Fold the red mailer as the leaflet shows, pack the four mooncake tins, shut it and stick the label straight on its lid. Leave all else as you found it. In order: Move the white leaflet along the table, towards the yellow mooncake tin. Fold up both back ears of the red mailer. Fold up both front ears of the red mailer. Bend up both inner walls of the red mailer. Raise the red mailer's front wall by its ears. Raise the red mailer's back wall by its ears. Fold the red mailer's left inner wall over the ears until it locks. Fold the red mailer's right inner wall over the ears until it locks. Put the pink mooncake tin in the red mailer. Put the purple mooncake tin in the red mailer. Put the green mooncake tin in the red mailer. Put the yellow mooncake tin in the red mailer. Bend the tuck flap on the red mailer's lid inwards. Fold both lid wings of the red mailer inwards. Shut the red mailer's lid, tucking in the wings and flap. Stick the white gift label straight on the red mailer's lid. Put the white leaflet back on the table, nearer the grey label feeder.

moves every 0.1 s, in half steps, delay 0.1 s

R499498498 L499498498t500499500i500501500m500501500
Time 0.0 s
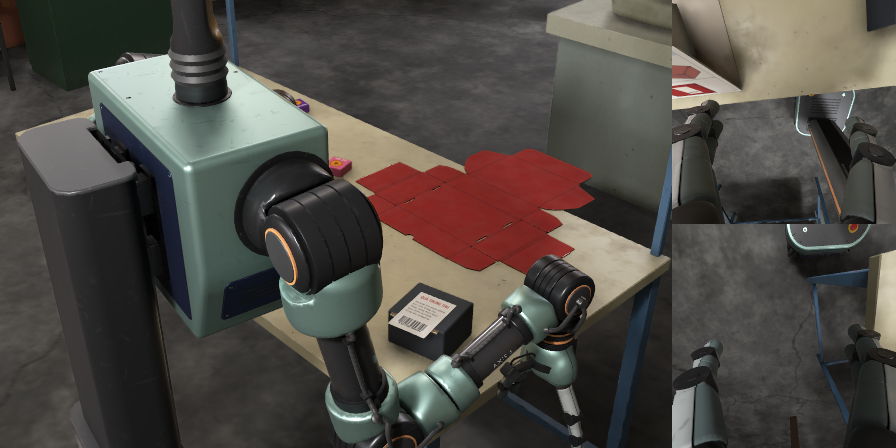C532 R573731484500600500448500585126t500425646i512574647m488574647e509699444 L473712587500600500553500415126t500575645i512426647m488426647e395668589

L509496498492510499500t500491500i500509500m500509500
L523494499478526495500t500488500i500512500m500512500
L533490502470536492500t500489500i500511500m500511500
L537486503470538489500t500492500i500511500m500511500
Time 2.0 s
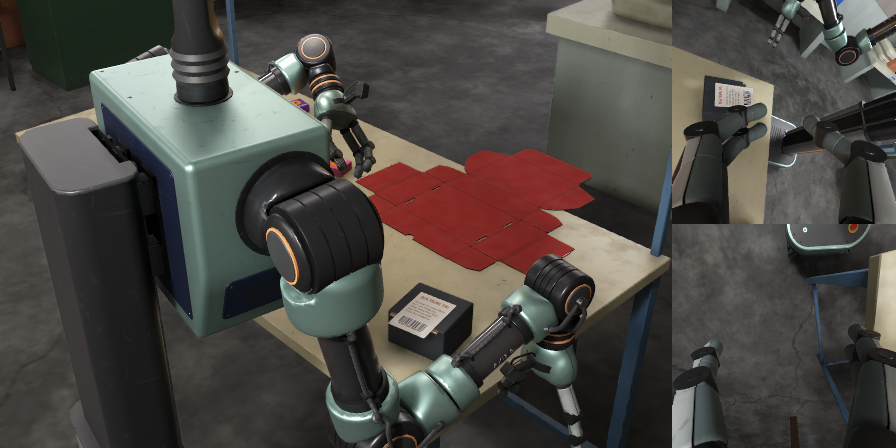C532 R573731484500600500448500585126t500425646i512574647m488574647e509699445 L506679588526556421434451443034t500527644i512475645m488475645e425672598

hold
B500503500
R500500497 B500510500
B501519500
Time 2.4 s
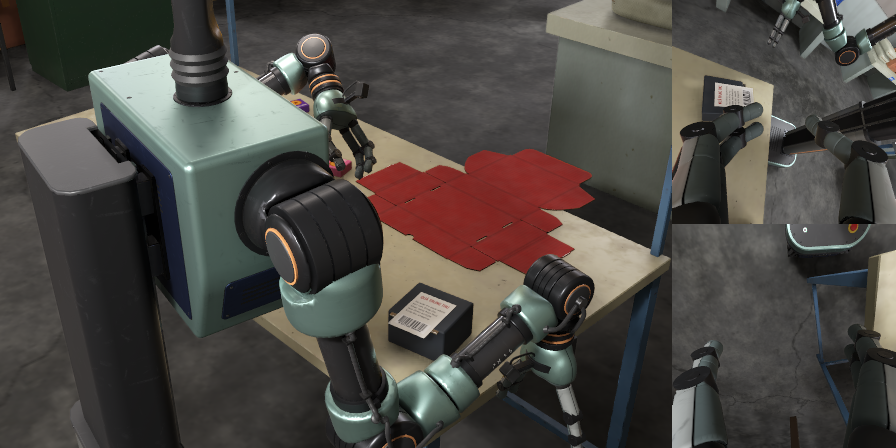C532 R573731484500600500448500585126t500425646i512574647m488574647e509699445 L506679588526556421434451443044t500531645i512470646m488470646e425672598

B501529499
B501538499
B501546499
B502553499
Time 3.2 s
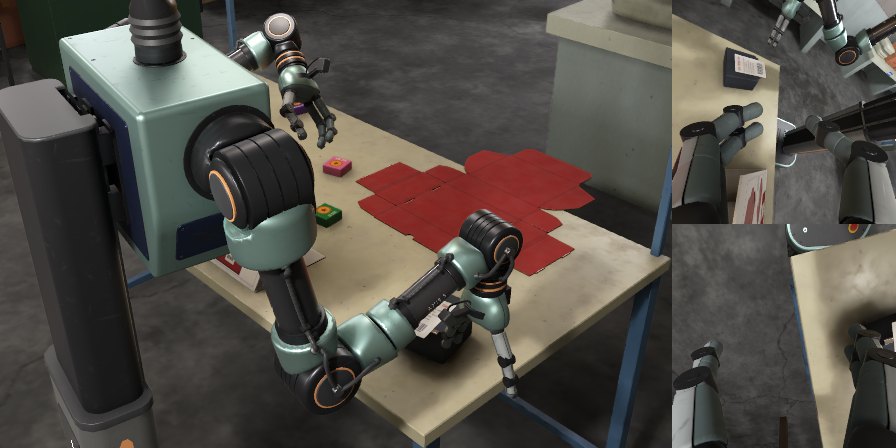C532 R553731518500600500448500585126t500425646i512574647m488574647e491699476 L487679623525556421434451444044t500531645i512470646m488470646e407672630

B502570499
B502568499
B502565499
B502561499
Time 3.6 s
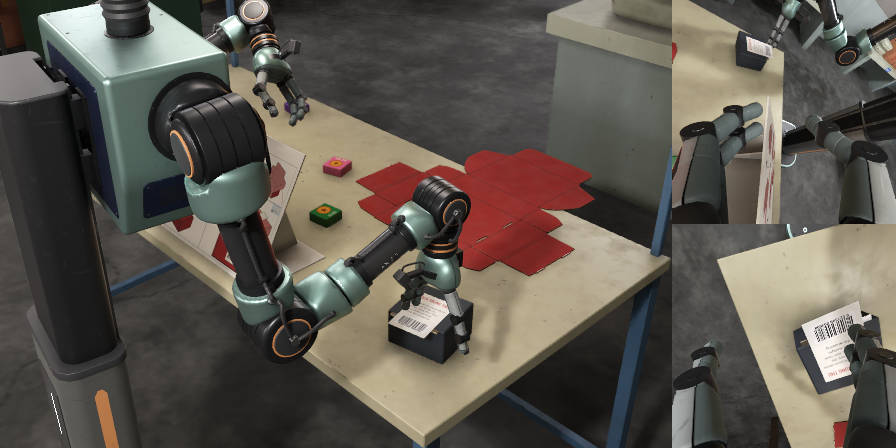C532 R538731544500600500448500586126t500425646i512574647m488574647e476699502 L472679649525556421433451444044t500531645i512470646m488470646e393673656

B502557499
B502551499
B502544499
B501535499
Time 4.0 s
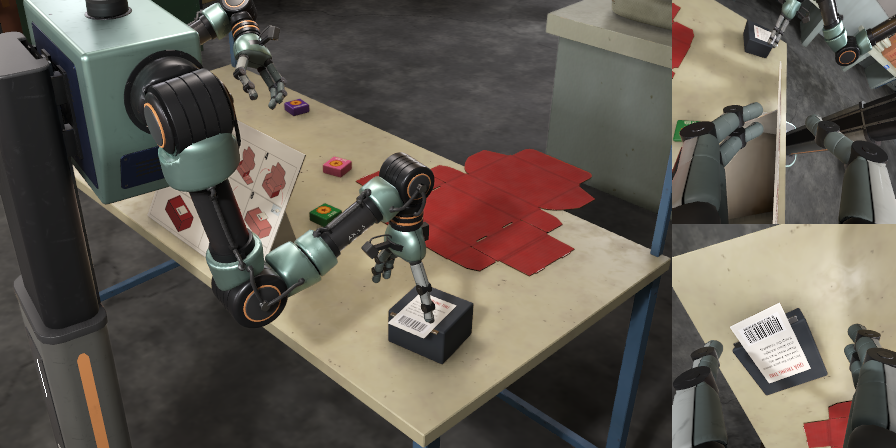C532 R528731562500600500449500586126t500425646i512574647m488574647e464699523 L462679667525556421433451444044t500531645i512470646m488470646e381673678

B501525500
B501516500
B500506500
hold
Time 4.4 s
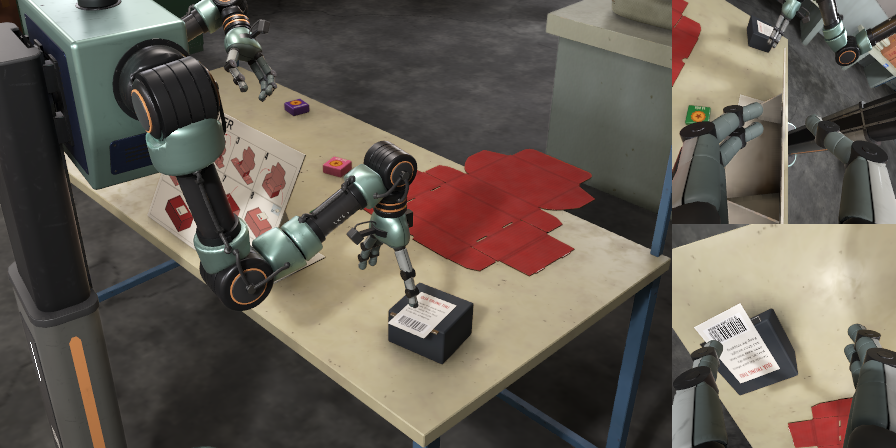C532 R522731574500600500449500586126t500425646i512574647m488574647e458699534 L456679679525556421433451444044t500531645i512470646m488470646e376673688

hold
hold
hold
hold
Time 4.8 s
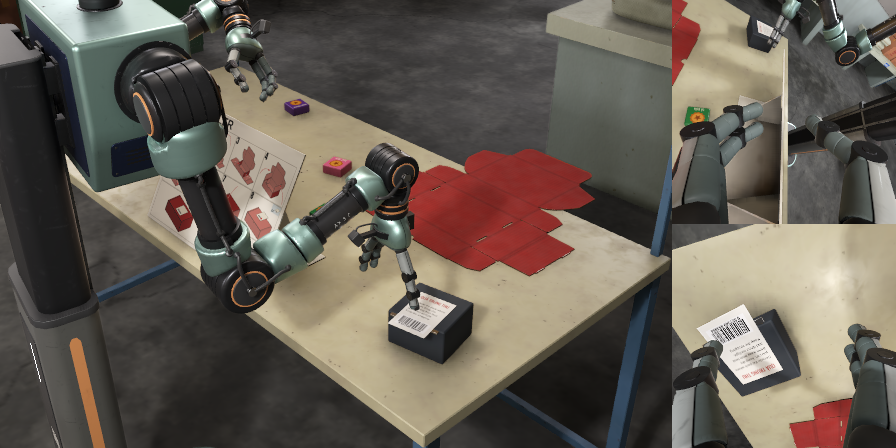C532 R522731572500600500449500586126t500425646i512574647m488574647e458699534 L456679677525556421433451444044t500531645i512470646m488470646e376673688

hold
hold
hold
L490516488t500495500i500504500m500504500
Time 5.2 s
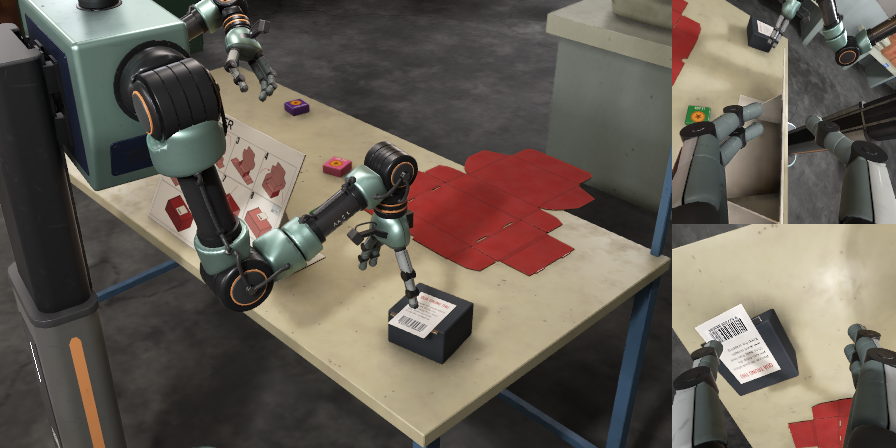C532 R522731573500600500449500586126t500425646i512574647m488574647e458699534 L456679678525556421433451444044t500531645i512470646m488470646e375673688

L481536480500498500500
L476542478i500504500m500504500
L476540481t500496500i500504500m500504500
L479540481t500496500i500504500m500504500
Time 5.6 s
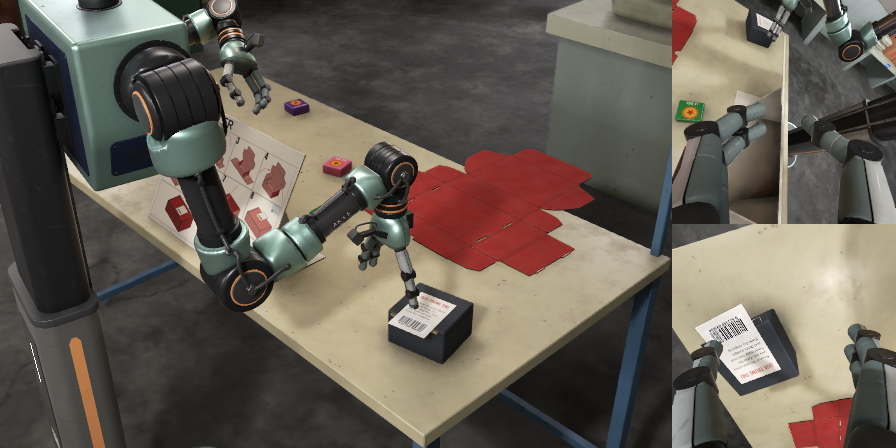C532 R522731573500600500449500586126t500425646i512574647m488574647e458699534 L452687675526556421434451444035t500527645i512474646m488474646e369673687

L482540481t500496500i500504500m500504500
L483536483t500496500i500504500m500504500
L484532484t500496500i500504500m500504500
L487526487t500496500i500504500m500504500
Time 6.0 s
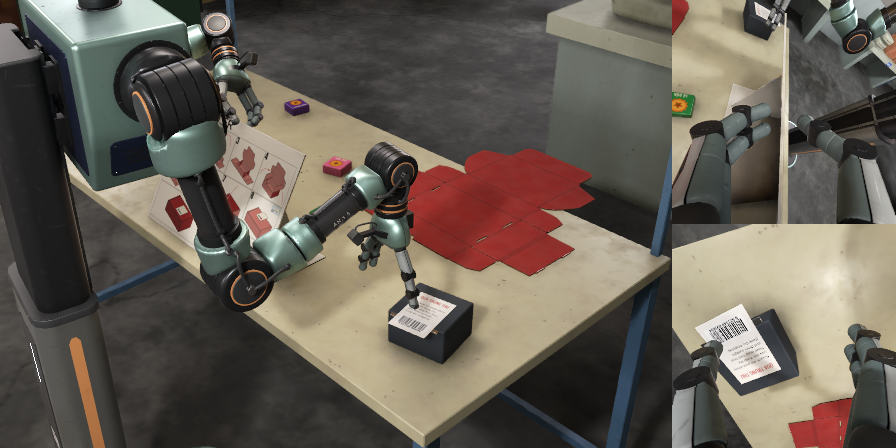C532 R522731573500600500449500586126t500425646i512574647m488574647e458699534 L449695671526556421434451444026t500522645i512479646m488479646e363674684

L489518491t500496500i500504500m500504500
L494510492t500496500i500504500m500504500
L496504495t500496500i500504500m500504500
Lt500496500i500504500m500504500
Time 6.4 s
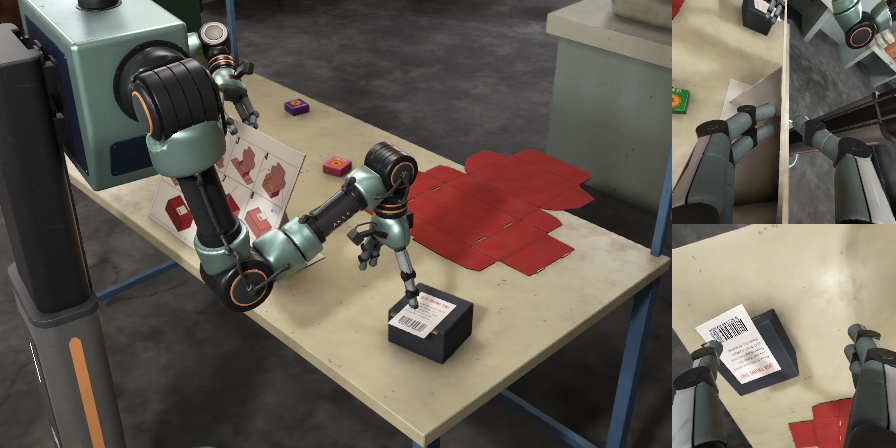C532 R522731573500600500449500586126t500425646i512574647m488574647e458699534 L447699670526556421434451444016t500517645i512483646m488483646e360674683

Lt500496500i500504500m500504500
Lt500496500i500504500m500504500
Lt500496500i500504500m500504500
Lt500496500i500504500m500504500
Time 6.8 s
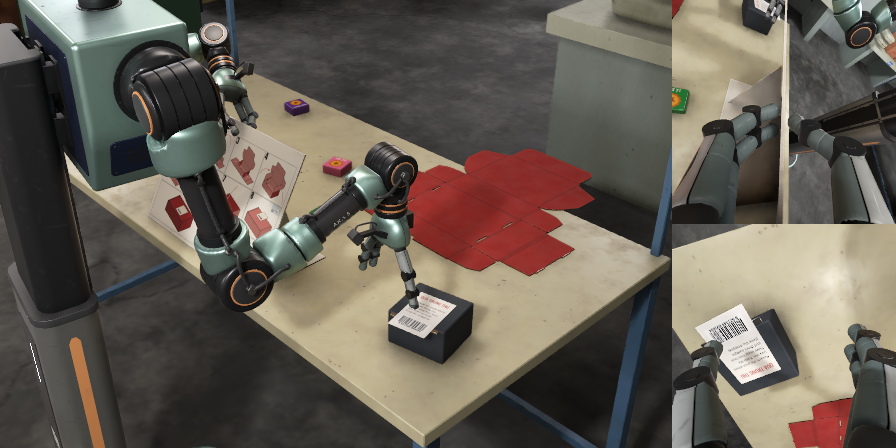C532 R522731573500600500449500586126t500425646i512574647m488574647e458699534 L447699670526556421434451444007t500512645i512488646m488488646e360674682

Lt500496500i500504500m500504500
Lt500496500i500504500m500504500
L499498496t500499500i500501500m500499500
Lt500493497i500505498m500505498
Lt500486492i500511494m500511494
L498498494t500481489i500516492m500516492
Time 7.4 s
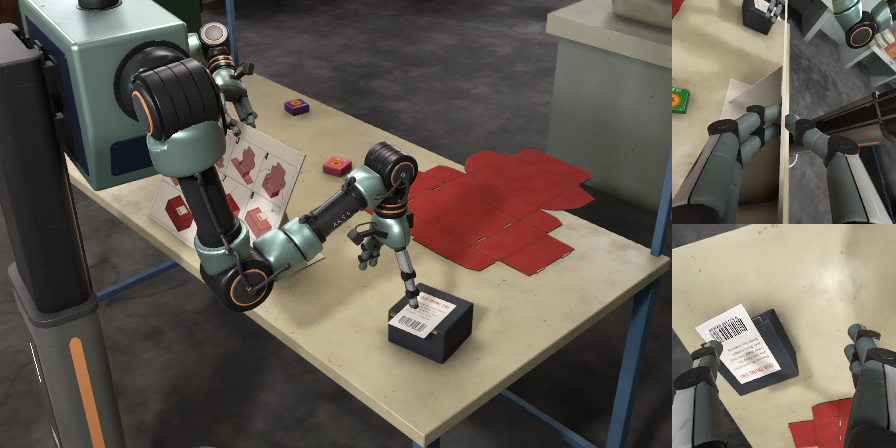C532 R522731573500600500449500586126t500425646i512574647m488574647e458699534 L447699670526556421434451444000t500507645i512491647m488491646e360674682

L496496493m500515493
L498496494
hold
hold
L487486487
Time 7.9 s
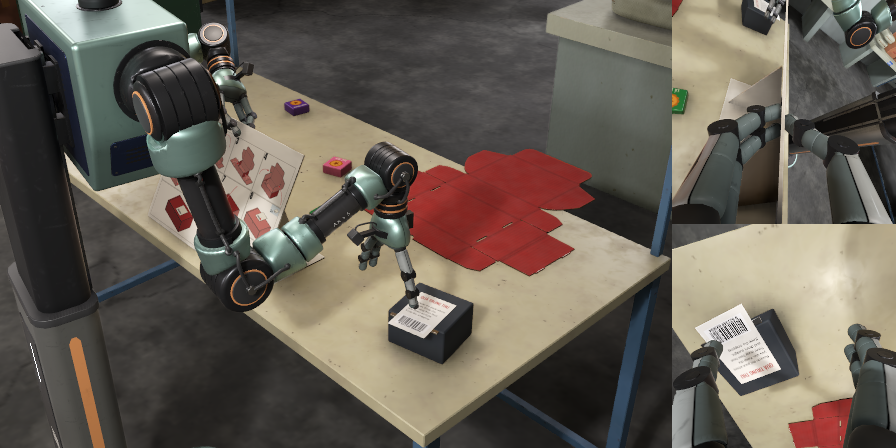C532 R522731573500600500449500586126t500425646i512574647m488574647e458699534 L447699669526556421434451444000t500506644i512492646m488492646e360674682

L475476476
L470472473
L472468476
L480462483
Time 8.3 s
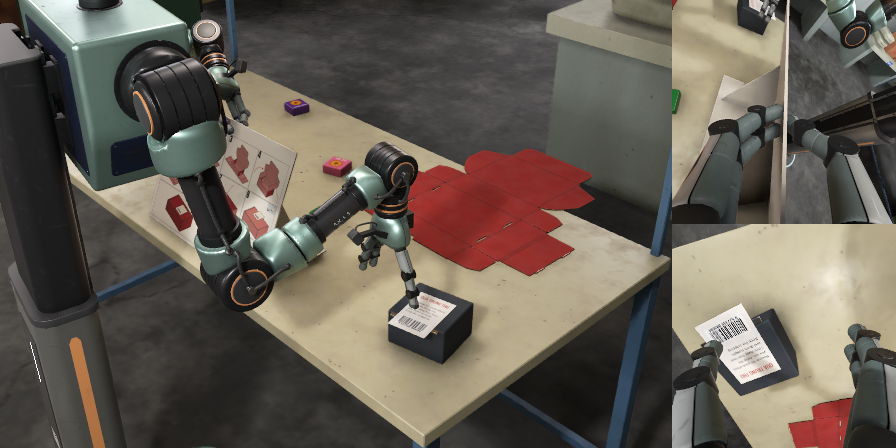C532 R522731573500600500449500586126t500425646i512574647m488574647e458699534 L444697666526556421434451443000t500506644i512492646m488491646e353667686

L491456489
L498452494i500513494m500517492
L497456497
L497470497
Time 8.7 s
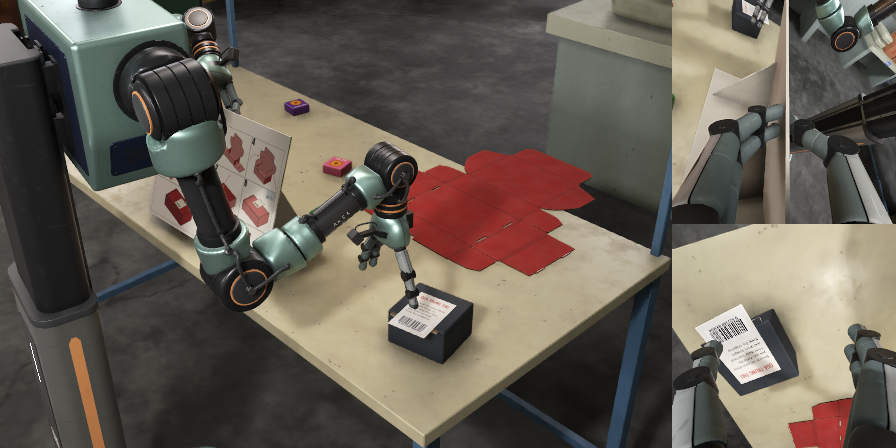C532 R522731573500600500449500586126t500425646i512574647m488574647e458699534 L440688664526556421434451443000t500506644i512493645m488491646e348654692

hold
hold
hold
hold
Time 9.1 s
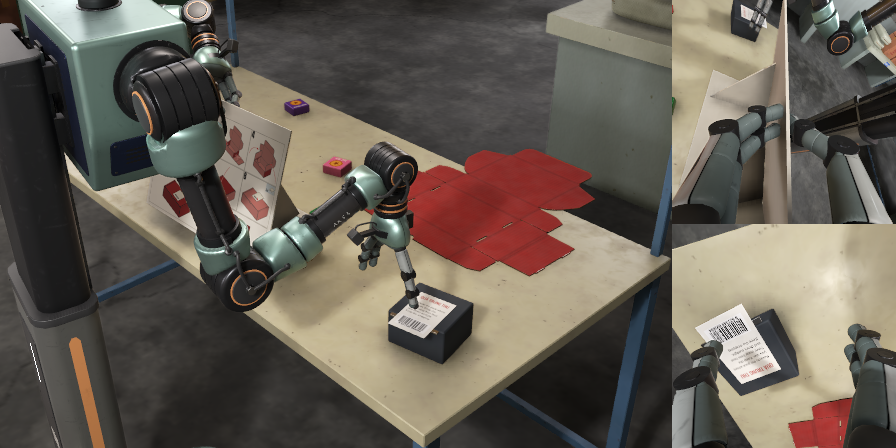C532 R522731573500600500449500586126t500425646i512574647m488574647e458699534 L440684664526556421434451443000t500507644i512493645m488491646e347649694

hold
L497494500
hold
hold
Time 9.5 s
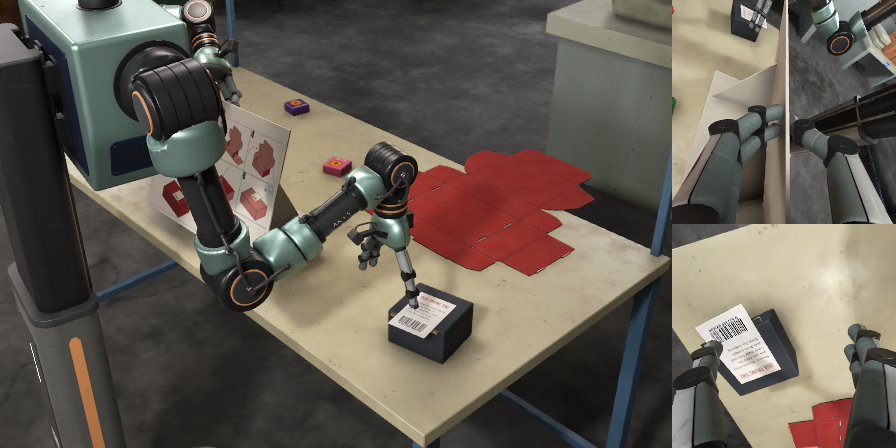C532 R522731573500600500449500586126t500425646i512574647m488574647e458699534 L440684664526556421434451443000t500506644i512493645m488491646e347649694

hold
B500502500
B499509500
B497519500
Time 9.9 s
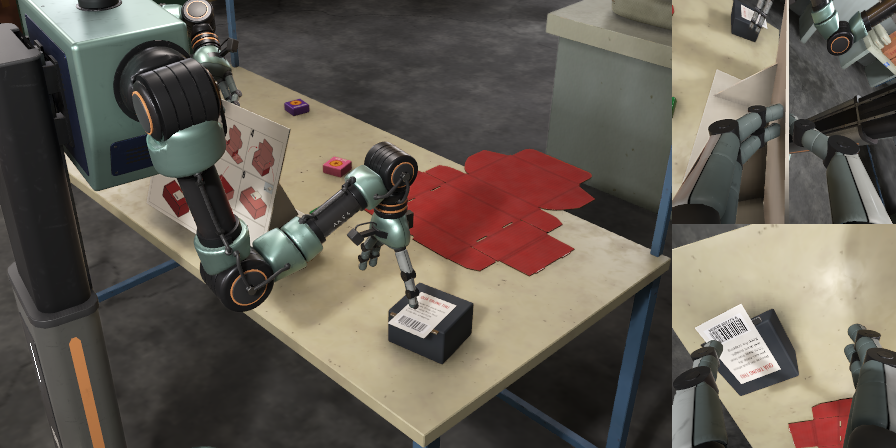C532 R522731573500600500449500586126t500425646i512574647m488574647e458699534 L440684664526556421434451443000t500506644i512493645m488491646e347648694

B495529500
B494539501
B493547501
B492554501
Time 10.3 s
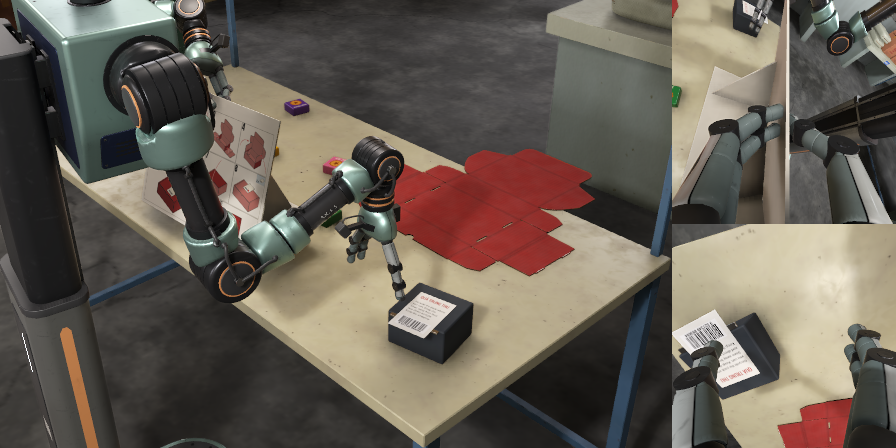C532 R515731582499600500449499586126t500425646i512574647m488574647e450699543 L433684673526556421434451443000t500506644i512493645m488491646e339648703

L496498501 B491559501
B490564501
B490565501
B490566501
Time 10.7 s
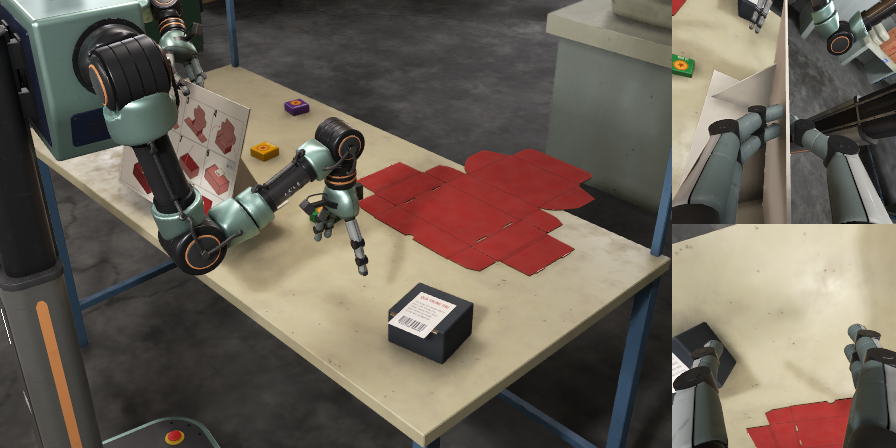C532 R498731602499600500448500586126t500425646i512574647m488574647e434699564 L416684693526556421434451443000t500507644i512493645m488491646e322648723

B490566501
B490564501
B491561501
B492557501
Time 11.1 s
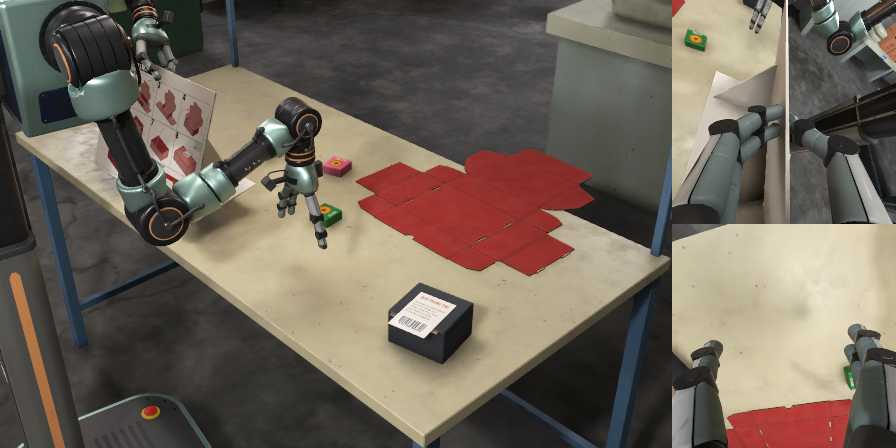C532 R479731626500600500448500585126t500425646i512574647m488574647e415699586 L397684716526556421434451443000t500507644i512493645m488491646e304648745

B493549500
B494542500
B495534501
B496524501
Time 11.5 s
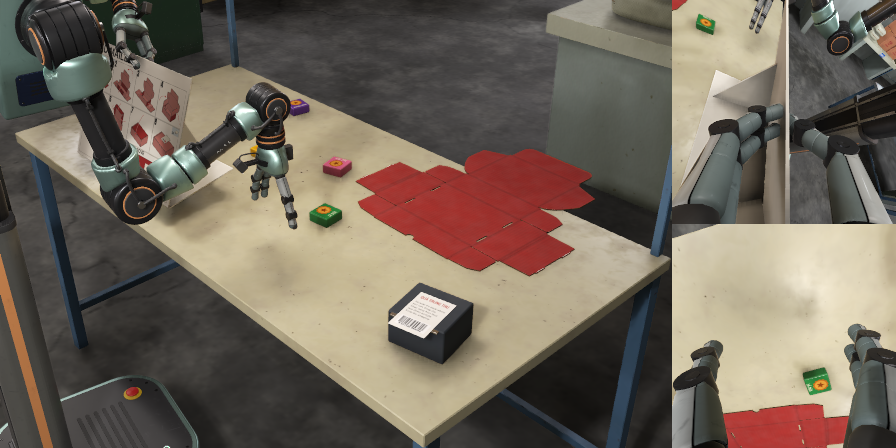C532 R464731643500600500448500585126t500425646i512574647m488574647e401699603 L382684734526556421434451443000t500506644i512493645m488491646e289649763

B497514500
hold
hold
hold
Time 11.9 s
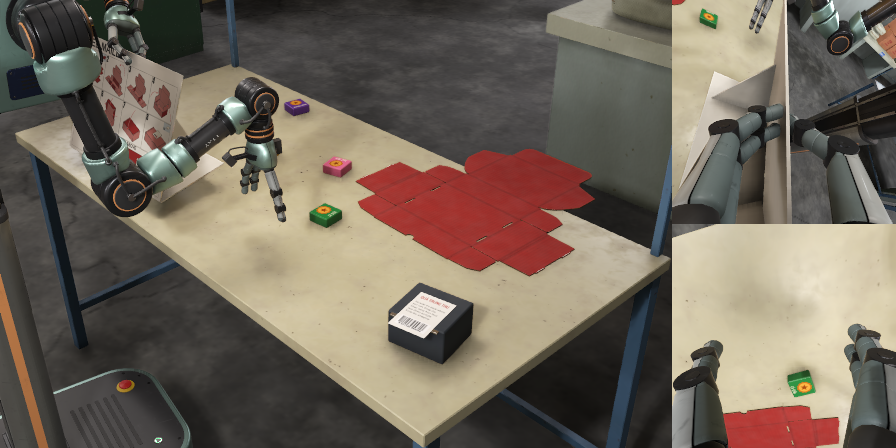C532 R460731649500600500448500585126t500425646i512574647m488574647e396699609 L377684739526556421434451443000t500507644i512493645m488491646e284649768

hold
hold
hold
hold
